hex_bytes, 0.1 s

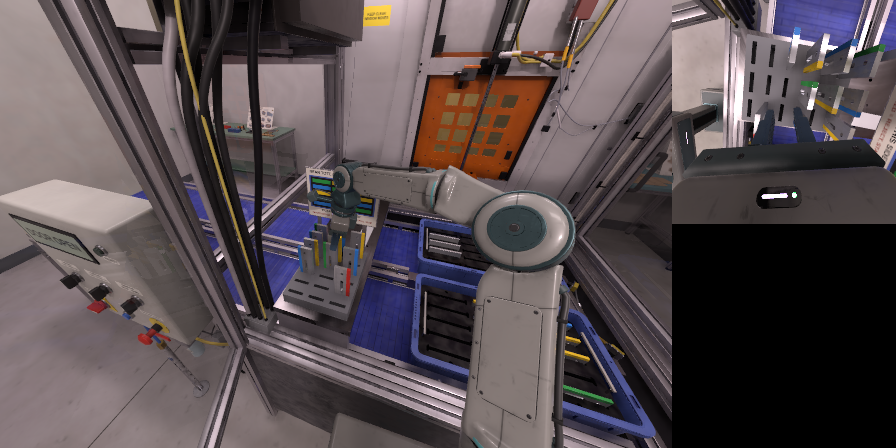R -6 445 526, -19 98 5, 9 -3 100, 27. Base. Head 16 35. Camera 1615, 0 58 81, 100 0 0

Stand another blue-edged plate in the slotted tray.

9588358628038418D5C10800800800800800
